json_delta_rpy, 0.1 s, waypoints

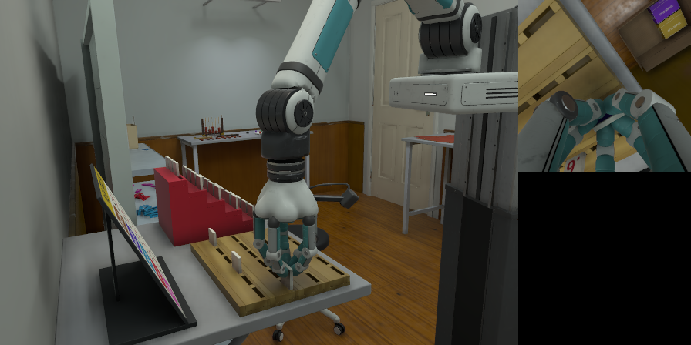R 522 381 34, 0 0 -100, 93 36 0, 10, tips 0 -10 145, 12 -6 146, 8 12 146, -7 12 146, -12 -6 146. Camera 596 968 324, -5 -98 -22, -100 6 -3

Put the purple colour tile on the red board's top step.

{"arm": {"position": {"x": -0.1, "y": -0.5, "z": 25.3}, "rotation": {"roll": 0.5, "pitch": -0.8, "yaw": 0.1}, "grip": 0.00, "thumb": {"thumb_x": 0.0, "thumb_y": -0.9, "thumb_z": 1.0}, "index": {"index_x": -2.1, "index_y": 2.1, "index_z": -1.1}, "middle": {"middle_x": -1.0, "middle_y": -3.0, "middle_z": -1.0}, "ring": {"ring_x": 1.8, "ring_y": -4.0, "ring_z": -2.0}, "little": {"little_x": 2.1, "little_y": 3.1, "little_z": -1.1}}}
